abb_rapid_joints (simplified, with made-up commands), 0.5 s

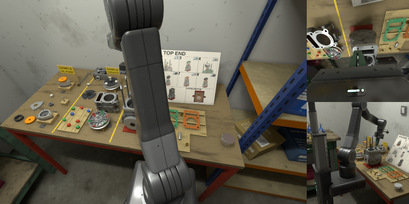R joints -31 34 79 8 80 -150, 472 207 1026, -26 0 -96, -2 -100 0, 4. Torso joints 474. Base. Head 9 46. Camera -89 13 1517, 69 10 -72, 15 -99 0
MoveAbsJ [-30.9,34.2,79.0,8.0,79.9,-150.2], v10, fine, tool0;
g_MoveTo 3.8;
Set_torso [474.3];
Set_base [0.0,0.0,0.0];
Set_head [8.7,45.8];

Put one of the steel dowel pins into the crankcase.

MoveAbsJ [-30.8,34.3,79.3,8.0,79.5,-150.3], v10, fine, tool0;
g_MoveTo 0.0;
Set_head [8.5,45.7];
